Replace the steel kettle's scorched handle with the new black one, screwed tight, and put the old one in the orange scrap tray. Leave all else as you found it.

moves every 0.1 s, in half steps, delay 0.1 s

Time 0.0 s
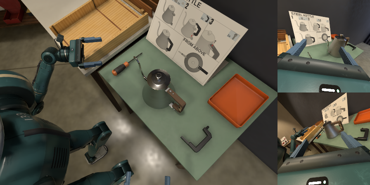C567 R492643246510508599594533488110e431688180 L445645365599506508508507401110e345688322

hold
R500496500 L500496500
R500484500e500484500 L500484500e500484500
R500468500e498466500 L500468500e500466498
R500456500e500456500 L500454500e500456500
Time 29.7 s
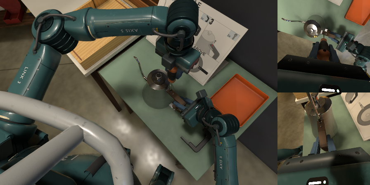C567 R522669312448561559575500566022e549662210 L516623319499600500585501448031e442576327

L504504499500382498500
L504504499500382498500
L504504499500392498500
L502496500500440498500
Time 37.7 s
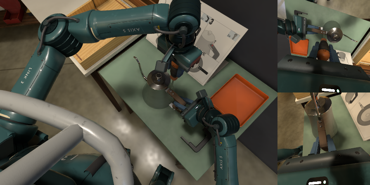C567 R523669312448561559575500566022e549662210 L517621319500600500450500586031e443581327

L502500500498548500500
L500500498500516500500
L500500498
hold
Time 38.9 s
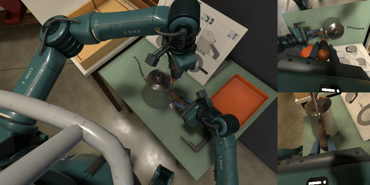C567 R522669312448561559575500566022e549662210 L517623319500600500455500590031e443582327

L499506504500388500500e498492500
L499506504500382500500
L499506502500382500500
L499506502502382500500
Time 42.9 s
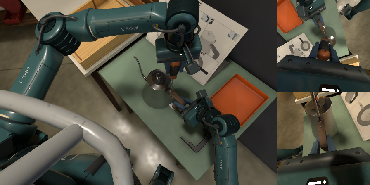C567 R523669312448561559575500566022e549662210 L517621320500600500402500520031e443579327

L501500498500620500500
L501500498498616500500
L501498498500602500500
L501500498500582500500
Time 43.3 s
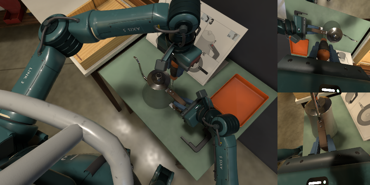C567 R523669312448561559575500566022e549662210 L517621320500600500450500586031e443581327

L500500498500548500500
hold
L500498500500502500500
hold
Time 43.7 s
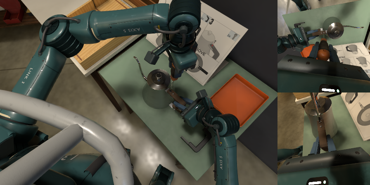C567 R523669312448561559575500566022e549662210 L517621320500600500469500595031e443581327

L500500500
hold
hold
L500508500
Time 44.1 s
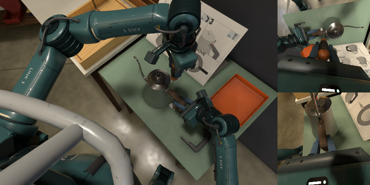C567 R523669312448561559575500566022e549662210 L517621320500600500469500595031e443581327

L500516500500492500500
L498512500500452500500
L499506502500408500500
L499506502500388500500
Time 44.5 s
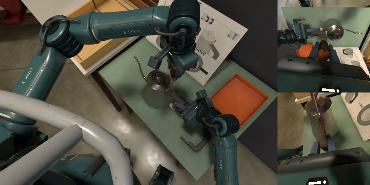C567 R522669312448561559575500566022e549662210 L517623320500600500447500585031e443582328

L497506503500382500500
L497506503500382500500
L497506503500382500500
L496506501500382500500
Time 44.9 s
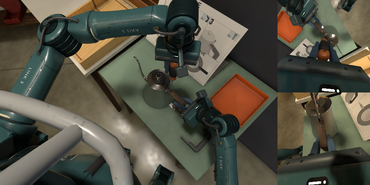C567 R522669312448561559575500566022e549662210 L516623320500600500400500504031e442580328

L496506499500382500500
L496506499500382500500
L498504499500382500500e494486499
L498504499500382500500
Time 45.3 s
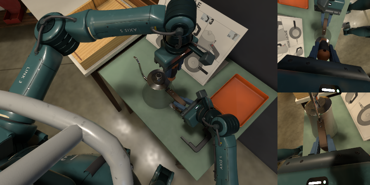C567 R522669312448561559575500566022e549662210 L516623320500600500425500434031e441580328

L499504496500380502500
L499504496500380500500
L499504496500382500500
L501504498500382500500
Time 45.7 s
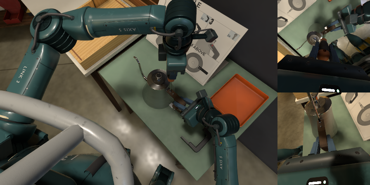C567 R522669312448561559575500566022e549662210 L515623319500600500515500401031e440576328

L501504498498382500500
L501504498500382500500
L503504497500382500500
L503504497500382500500
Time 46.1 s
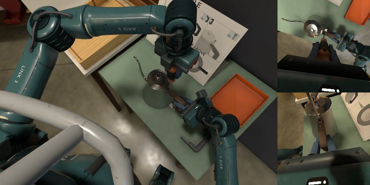C567 R522669312448561559575500566022e549662210 L516623319500600500585500447031e441574327

L504504499500382500500
L504504499500382500500
L504502499500390500500
L504496499498438500500
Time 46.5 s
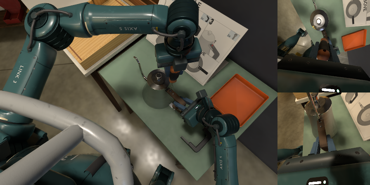C567 R523669312448561559575500566022e549662210 L516623318500600501596500529031e441571326

L502488500498496499500
L500486498500556498500
L496494499500596500500
L496500501500614500500
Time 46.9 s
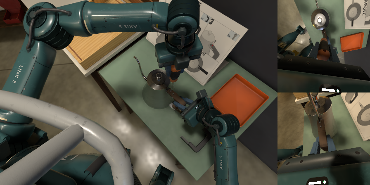C567 R523669312448561559575500566022e549662210 L516621318500600500600500499031e441572326

L497500503500618500500
L497500503500618500500
L496500501500618500500
L497500503500618500500
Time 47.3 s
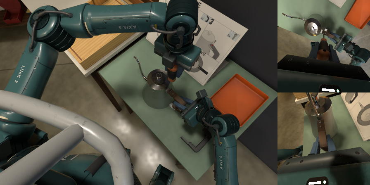C567 R523669312448561559575500566022e549662210 L515621319500600500562500422031e441575327

L499500504500618500500
L501500504500620500500
L500500502500620500500
L500500502500620500500
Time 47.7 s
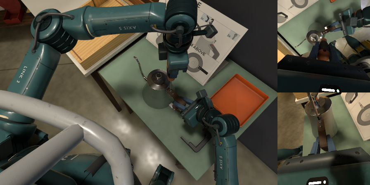C567 R523669312448561559575500566022e549662210 L515621319500600500478500402031e441577328

L501500504500618500500
L503500503500618500500
L502500501500618500500
L502500500500620500500
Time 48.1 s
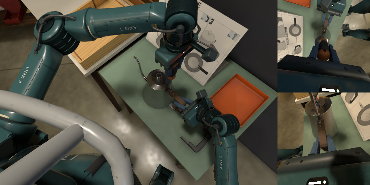C567 R523669312448561559575500566022e549662210 L516621320500600500411500455031e442579328

L504500501500618500500
L504500501500618500500
L504500499500618500500
L501500498500618500500
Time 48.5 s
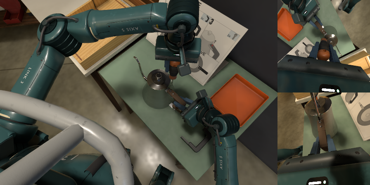C567 R523669312448561559575500566022e549662210 L517621320500600500409500541031e443581328

L501500498500616502500
L501500498500604502500
L501498498500584500500
L501498498500548500500
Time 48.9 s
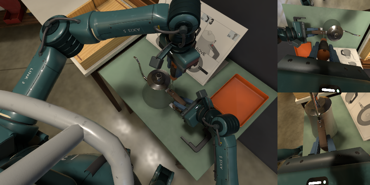C567 R523669312448561559575500566022e549662210 L517621320500600500456500590031e443581327

L500500500500516500500
hold
hold
hold
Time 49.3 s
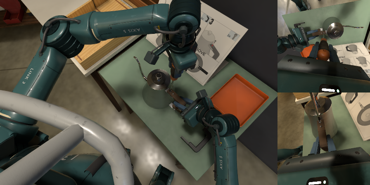C567 R523669312448561559575500566022e549662210 L517621319500600500469500595031e443582327

L502508500
L502514500500492500500
L500512502500452500500
L500506502500408500500
